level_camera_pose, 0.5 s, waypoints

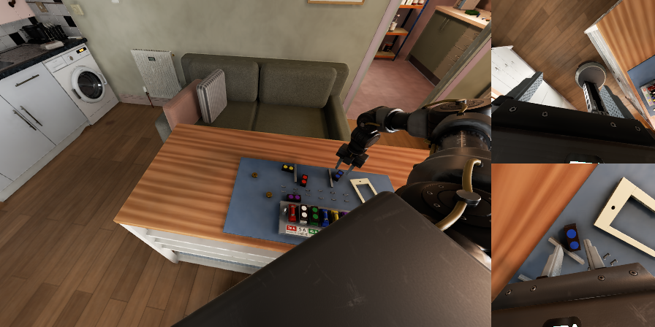R 459 668 529, 0 100 0, 71 0 -71, 40. L -577 172 79, 0 100 0, 88 0 48, 110. Base. Head -29 50. Camera 740, 0 76 65, 100 0 0
R615667382500600500571500429040 L356543270500600500588500548110 B500500500 E500500

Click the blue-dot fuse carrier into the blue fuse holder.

R615678382500600500571500429040
